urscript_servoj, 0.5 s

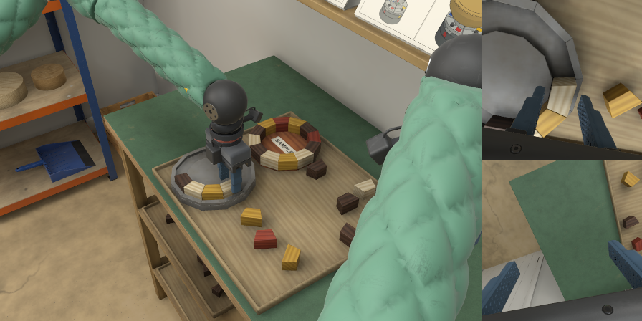R joints 123 47 -108 86 -69 98 -143, 835 -344 337, 0 0 -100, 0 100 0, 110. L joints 114 35 -119 108 -75 70 73, 742 107 63, 0 0 -100, 13 -99 0, 42. Torso joints 596. Camera 451 -649 823, 29 70 -66, 91 -42 -4
servoj([2.1462, 0.8183, -1.8890, 1.5061, -1.2009, 1.7036, -2.4911]) # right
rq_move(0) # right
servoj([1.9875, 0.6066, -2.0811, 1.8802, -1.3164, 1.2255, 1.2721]) # left
rq_move(158) # left
set_torso([0.596])

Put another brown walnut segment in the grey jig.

servoj([2.1452, 0.8176, -1.8893, 1.5044, -1.2010, 1.7033, -2.4921]) # right
servoj([1.9410, 0.4486, -2.0389, 1.6153, -1.2401, 1.2692, 1.1675]) # left
